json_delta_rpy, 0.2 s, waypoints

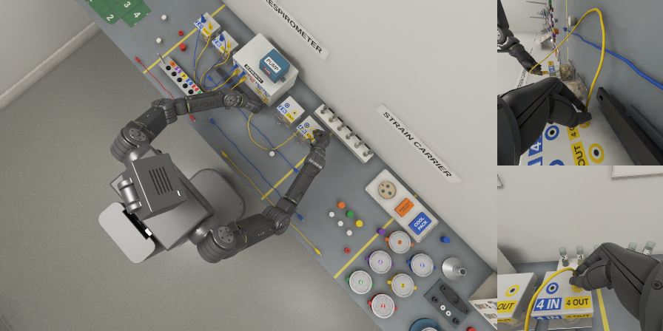R 678 -158 143, 25 65 -72, 94 -35 1, 0, tips 15 31 105, 15 45 106, 6 37 54, -8 34 49, -18 34 44. L 602 135 56, 73 2 -69, 0 100 2, 0, tips 15 -28 105, 15 -43 105, 5 -36 55, -8 -33 50, -18 -33 45. Base. Camera 219 -192 1428, 9 10 -99, 73 -68 0

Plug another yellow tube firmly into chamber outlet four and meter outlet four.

{"right": {"position": {"x": 0.7, "y": 0.0, "z": -8.7}, "rotation": {"roll": -0.3, "pitch": 0.6, "yaw": 0.0}, "thumb": {"thumb_x": -1.3, "thumb_y": 13.0, "thumb_z": -4.0}, "index": {"index_x": 0.5, "index_y": -11.3, "index_z": -3.8}, "middle": {"middle_x": 0.0, "middle_y": 1.0, "middle_z": -1.2}, "ring": {"ring_x": 0.0, "ring_y": 1.2, "ring_z": -1.2}, "little": {"little_x": 0.0, "little_y": 1.0, "little_z": -1.1}}, "left": {"position": {"x": 7.1, "y": 0.2, "z": 0.2}, "rotation": {"roll": 0.0, "pitch": -0.2, "yaw": 0.1}, "grip": 0.01, "thumb": {"thumb_x": -1.7, "thumb_y": -12.1, "thumb_z": -3.8}, "index": {"index_x": 1.2, "index_y": 9.7, "index_z": -4.5}, "middle": {"middle_x": 0.0, "middle_y": -1.0, "middle_z": -1.4}, "ring": {"ring_x": -0.1, "ring_y": -0.1, "ring_z": -0.8}, "little": {"little_x": 0.1, "little_y": -1.0, "little_z": -1.6}}, "base": {"forward": 0.3, "left": 0.0, "turn_left": 0.0}}
